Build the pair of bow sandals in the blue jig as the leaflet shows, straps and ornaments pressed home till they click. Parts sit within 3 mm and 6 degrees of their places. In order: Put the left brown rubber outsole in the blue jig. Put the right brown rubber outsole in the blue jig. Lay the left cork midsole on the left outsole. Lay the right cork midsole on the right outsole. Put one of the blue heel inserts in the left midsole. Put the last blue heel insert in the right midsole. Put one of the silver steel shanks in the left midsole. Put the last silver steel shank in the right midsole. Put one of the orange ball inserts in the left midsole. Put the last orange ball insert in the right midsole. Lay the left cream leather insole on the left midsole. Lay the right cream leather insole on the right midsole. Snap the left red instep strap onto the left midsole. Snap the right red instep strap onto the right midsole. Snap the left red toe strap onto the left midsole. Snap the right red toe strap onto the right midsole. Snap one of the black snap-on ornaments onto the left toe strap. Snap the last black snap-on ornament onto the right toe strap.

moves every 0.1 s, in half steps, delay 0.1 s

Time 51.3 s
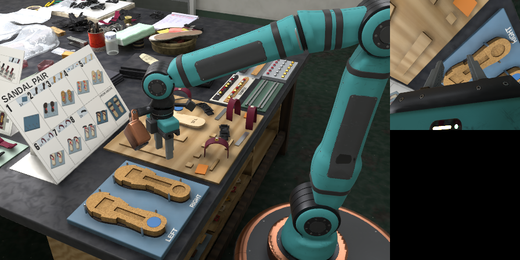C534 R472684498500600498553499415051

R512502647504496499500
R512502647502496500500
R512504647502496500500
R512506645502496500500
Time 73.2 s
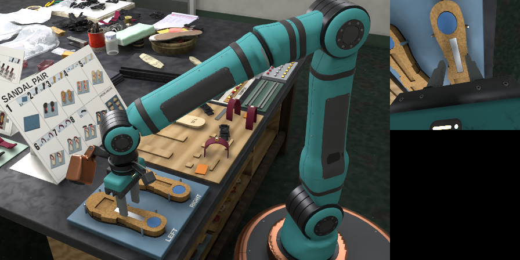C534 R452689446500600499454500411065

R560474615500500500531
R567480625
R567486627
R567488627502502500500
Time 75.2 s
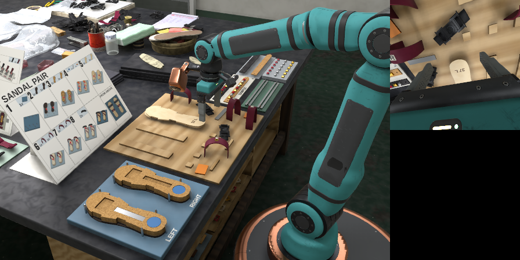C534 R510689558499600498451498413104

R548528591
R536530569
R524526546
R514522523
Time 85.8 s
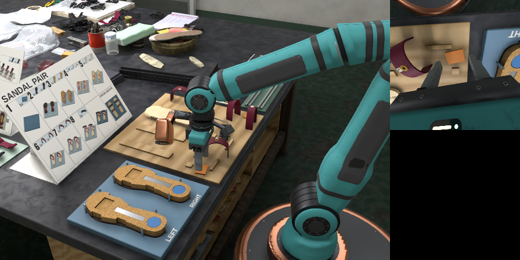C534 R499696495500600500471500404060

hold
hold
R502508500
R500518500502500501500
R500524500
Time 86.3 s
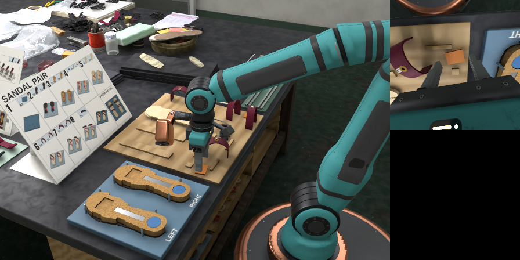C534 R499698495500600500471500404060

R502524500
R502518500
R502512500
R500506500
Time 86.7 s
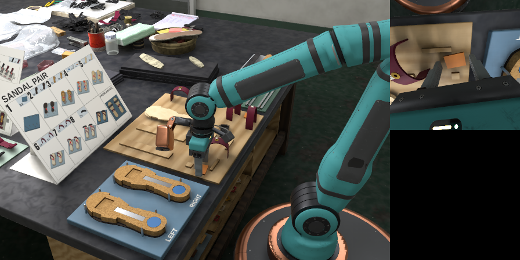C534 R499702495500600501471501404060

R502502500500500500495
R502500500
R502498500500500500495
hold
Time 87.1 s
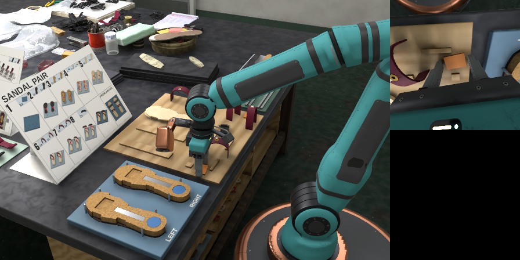C534 R499702495500600501471501404052

R500498500500500500495
hold
R502500500500500500495
hold
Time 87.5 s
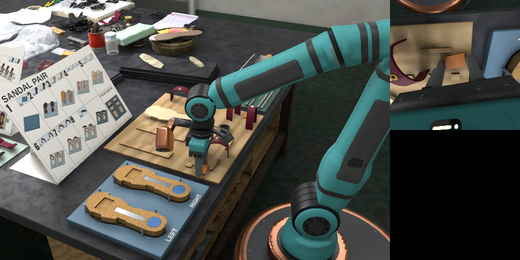C534 R499702495500600501471501404043

R502498500500500500495
hold
R502496500
R502486500
R500470498
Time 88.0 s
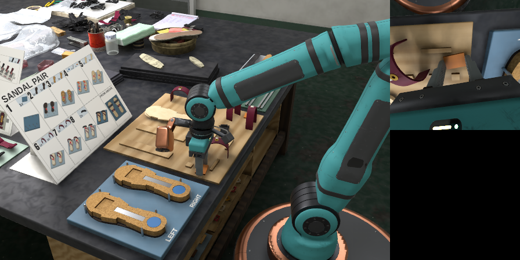C534 R499702495500600501471501404043

R487452491
R470442479500502500500
R440442459500506500500
R415448441500508500500
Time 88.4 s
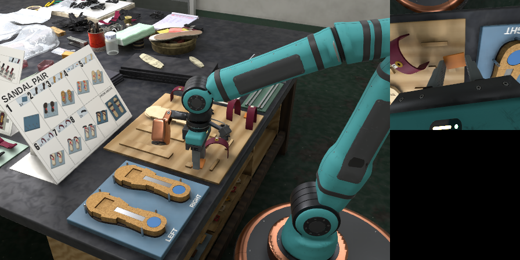C534 R494693492500600501469501405043

R397458429500508500500
R390468425498508500500
R388476423498508500500
R386484424499510502500
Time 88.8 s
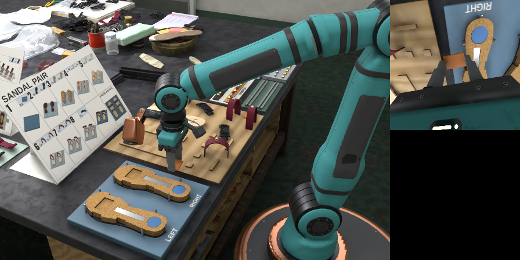C534 R474686479500600501464501407043

R386490424499510502500
R386496424499510502500
R388502423498508500500
R390508425498508500500
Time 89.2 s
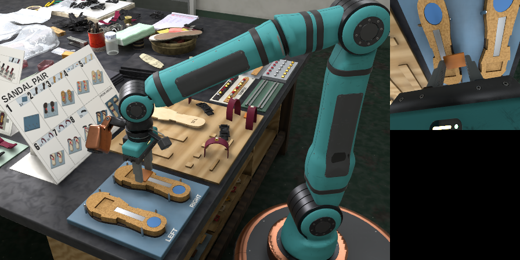C534 R453685465500600501459501409043

R398514431498508500500
R411520442499508502500
R433524457
R455524470
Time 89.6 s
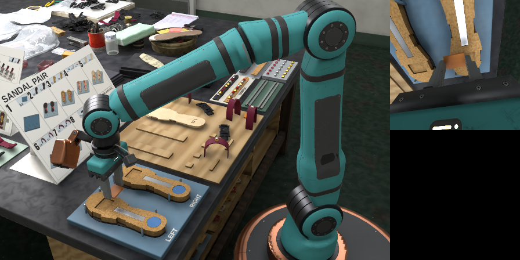C534 R436689454500600501455501411043

R477522483500502500500
R490518492
R498510499
hold
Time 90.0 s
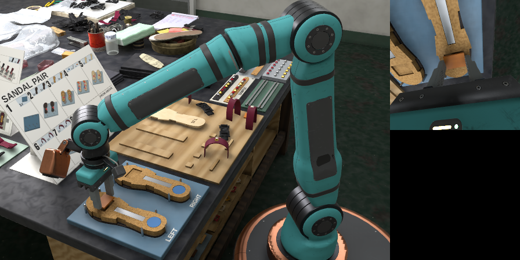C534 R433693451500600501454501411043

hold
hold
R502502501
R502506501499500502500
R502506501
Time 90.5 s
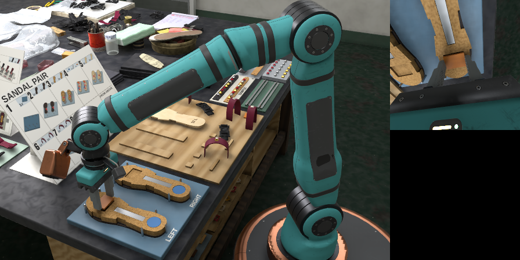C534 R433694451500600501454501411043

R502502500
R502502500
R502504500
R502504501
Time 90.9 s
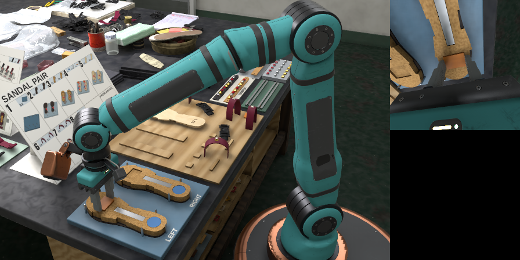C534 R433695451499600500454500411043

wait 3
R502498501500500500510
R502498500500500500508
hold
hold
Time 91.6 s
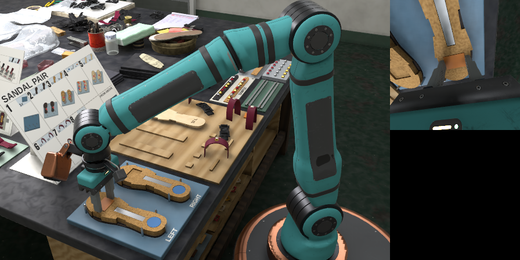C534 R433695451499600500454500411043

hold
hold
R502496501
R502484501
R503468503500500500495
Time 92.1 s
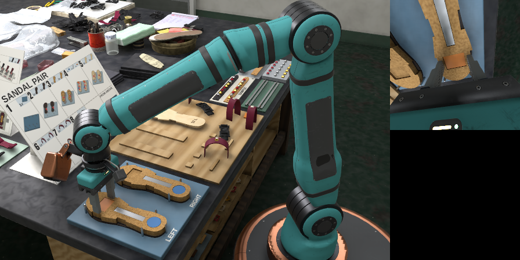C534 R433695451499600500454500411051

R511448512
R522434523500498500496
R545426548
R565428570500498500500
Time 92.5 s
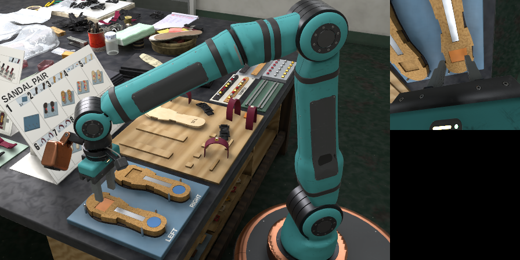C534 R436685455499600500455500411042

R582438589500498500500
R590450595500496500500
R593462598
R593468600500496500500
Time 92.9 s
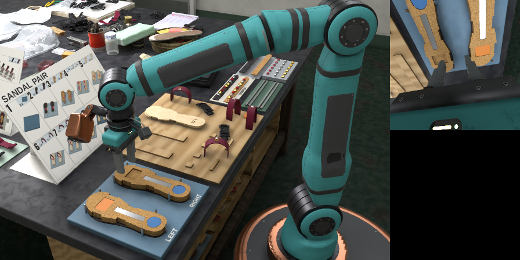C534 R451675472499600500456499410042

R594474602
R596478604502496500500
R596482604502496500500
R596486604502496500500
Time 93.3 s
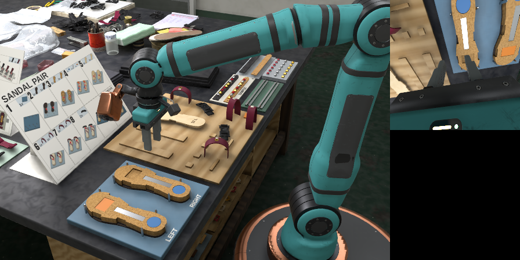C534 R468671490499600499458499409042

R596490604501496498500
R596492604501496498500
R596494604502496500500
R596496604502496500500
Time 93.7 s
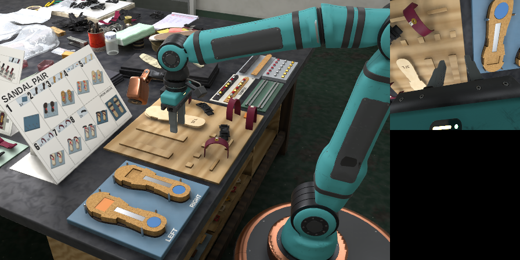C534 R485670509499600499461499408042

R596500604502496500500
R594502604501496498500
R596506604501496498500
R596508604504496499500
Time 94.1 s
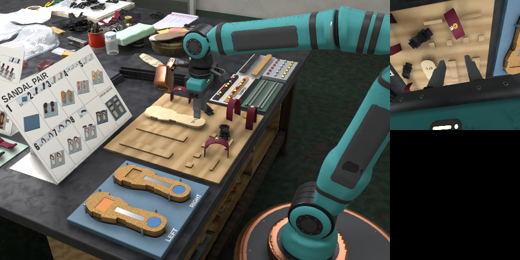C534 R503670527499600498463498407042

R596510604504496499500
R596514604
R594520604501496498500
R594524602501496498500
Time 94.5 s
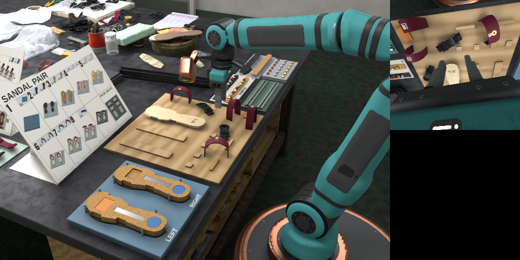C534 R520673546499600499465498406042

R593530600501496498500
R591536599501496498500
R582544589
R570550575
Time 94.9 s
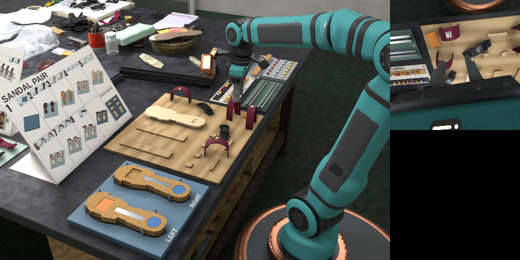C534 R536679563499600498467498405042

R553552555504498499500
R536546536
R519536518
R508528508
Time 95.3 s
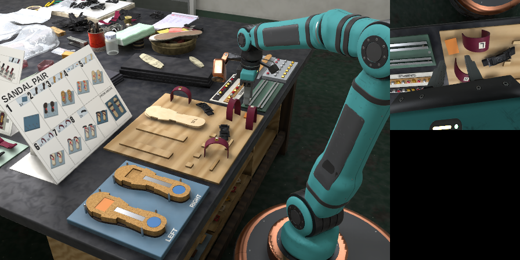C534 R543688571499600499468499405042

hold
hold
hold
hold
hold
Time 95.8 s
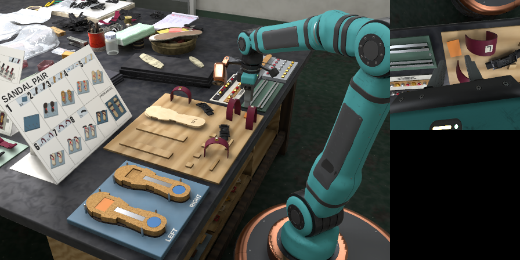C534 R543690572499600500468500405042

hold
R500500498
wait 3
R501512498500498498500
R501528498
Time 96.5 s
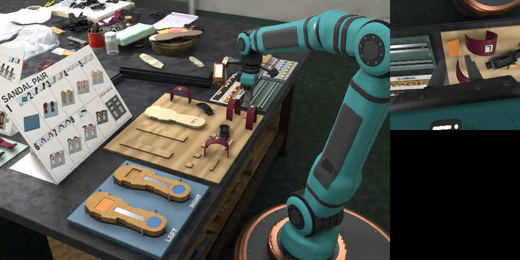C534 R543690572499600500468500405042

R500540498
R500542498
R501540498
R501538498
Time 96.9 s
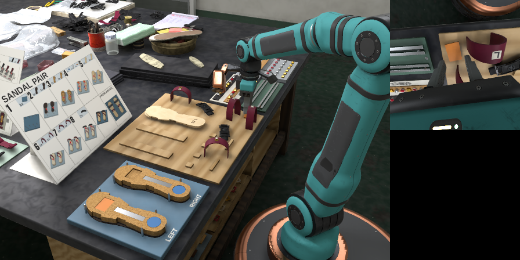C534 R543698571500600500469500405042

R501528498
R502516500
R502506500
R501502498500500500495
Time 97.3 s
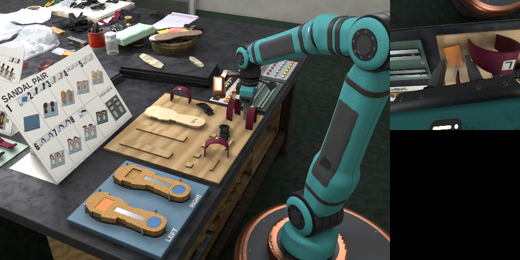C534 R543702571500600500469500405042

hold
R500498498500500500495
hold
R502498500500500500495
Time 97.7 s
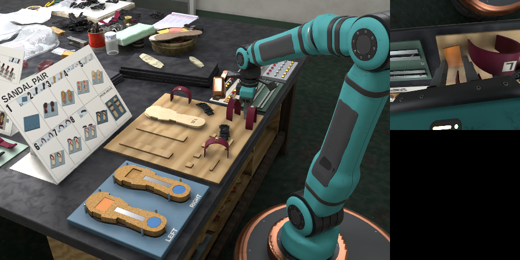C534 R543703571500600500469500405034

R502498500
R502496500500500500495
R500484498
R501468498
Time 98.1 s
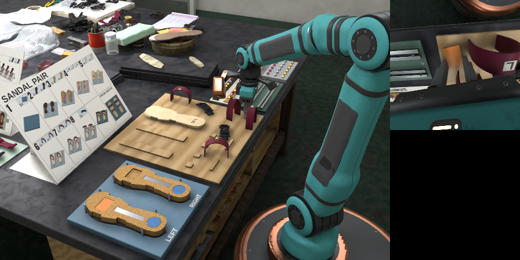C534 R543702571500600499469500405031

R501444498
R500422498
R494398493500498500500
R483386484500492500500
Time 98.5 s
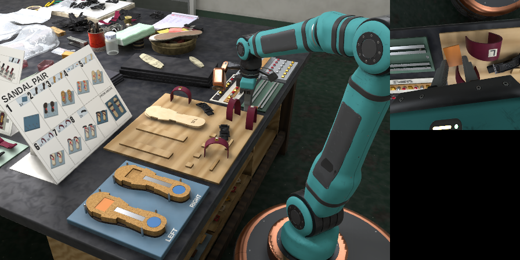C534 R543689571500600500469500405031

R456406455500480500500
R426438426500468500500
R406468406498460500500
R398482400498458500500
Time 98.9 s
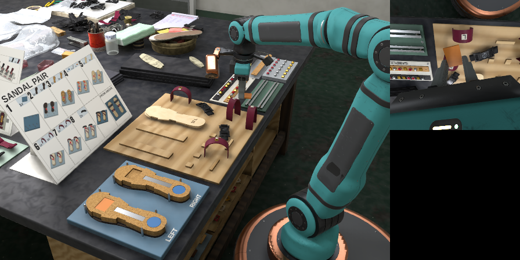C534 R531676560501600501486501401031

R398490398497456503500
R395494396499456502500
R397498396499456502500
R395502396499456502500
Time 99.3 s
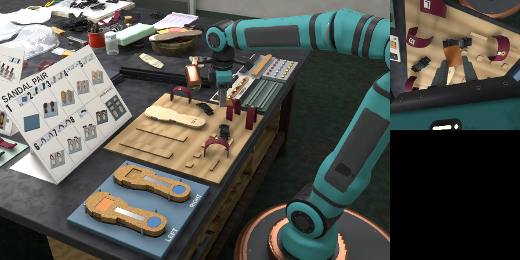C534 R512675542501600501513501401031

R398504398497456503500
R398506398496456501500
R398508398496456501500
R396512398498456500500
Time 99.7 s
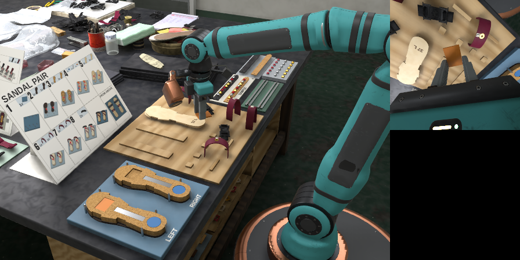C534 R494675524501600500540500408031

R396514398499456502500
R398516398499456502500
R398520398497456503500
R398522398496456501500
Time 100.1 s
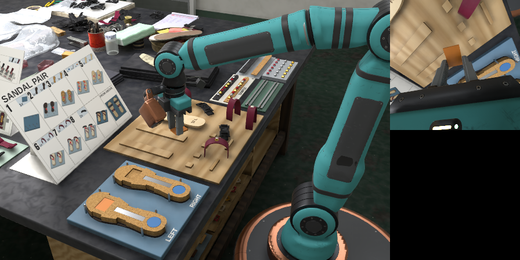C534 R475678506501600501563500423031

R400526397498456500500
R401530401498456500500
R411538409498460500500
R420542421498466500500
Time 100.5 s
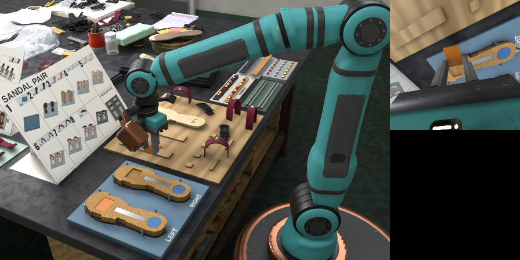C534 R457683488501600500582499443031

R441542439499474502500
R458538457499482502500
R478532477
R491524490498496500500
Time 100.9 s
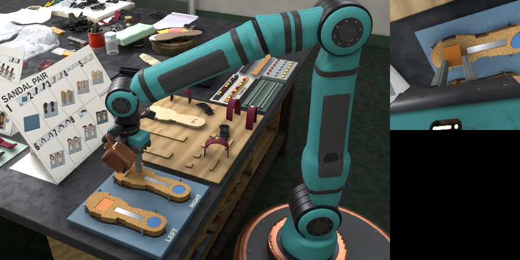C534 R448691480500600500589500453031

R499514496
hold
hold
hold
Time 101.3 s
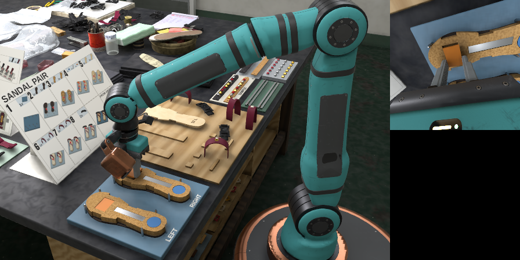C534 R448693479500600499589499454031

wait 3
R502496501
hold
hold
R501502504502500500500
R499506504
R499508504
R500508502
R502506501
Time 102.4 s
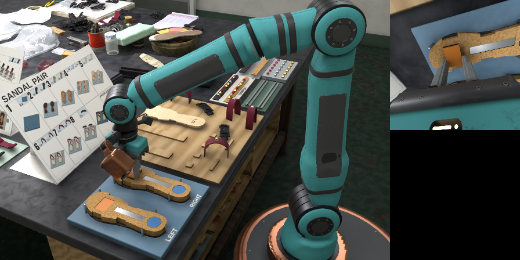C534 R447694480501600500589499454031

R502504501
R502502501
hold
R502500500
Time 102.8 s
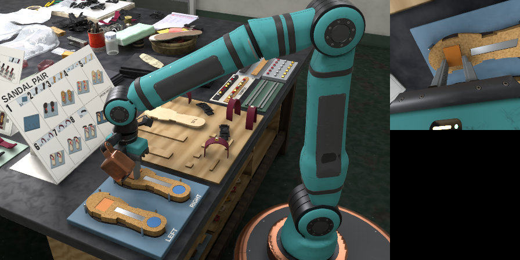C534 R447695480501600500589499454031

hold
hold
hold
R502498501500500500510
R502498501500500500508
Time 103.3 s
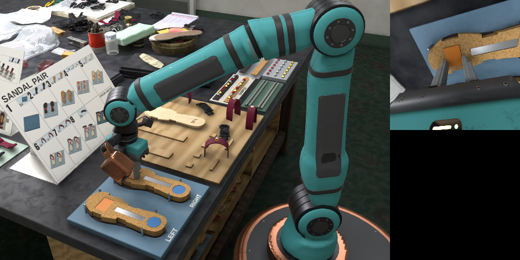C534 R447695480501600500589500454041

hold
hold
R502490500
R502478500
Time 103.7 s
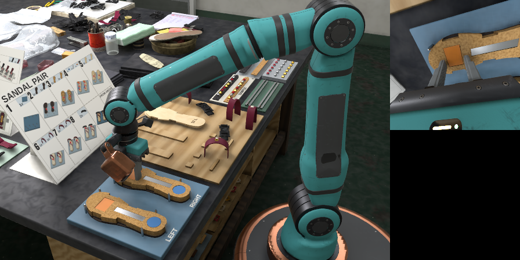C534 R447695480501600500589499454039

R505462511500506500525
R512452530500516500500
R524452562500532500500
R534458593500548500500
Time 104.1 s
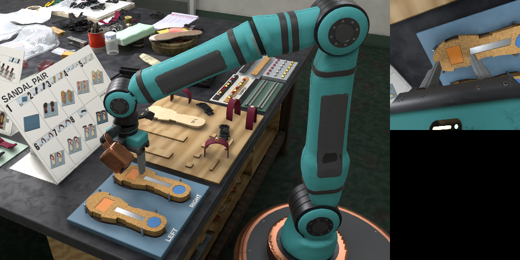C534 R449688485501600500584499446064

R541468615500558500500
R544476627500564502500
R547486630502566500500
R547490630502566500500
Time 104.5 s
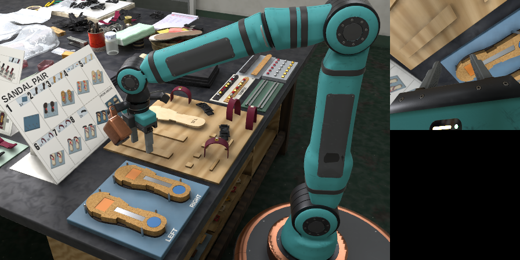C534 R456683506500600499558499418064

R547494630502566500500
R545498631502566501500
R546502633502566500500
R545506631502566500500
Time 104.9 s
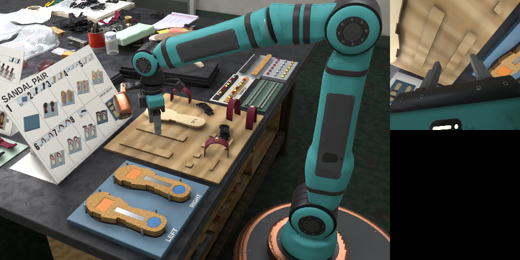C534 R464683530500600499519499402064

R545510631504566499500
R545516629504566499500
R543520623504562499500
R540526610502554500500
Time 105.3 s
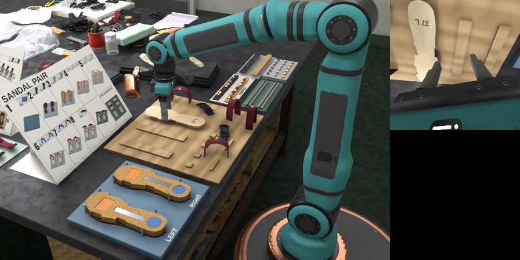C534 R472686553500600499478499402064

R532530587502544500500
R524530562502532500500
R514528538502520500500
R507522521502510500500
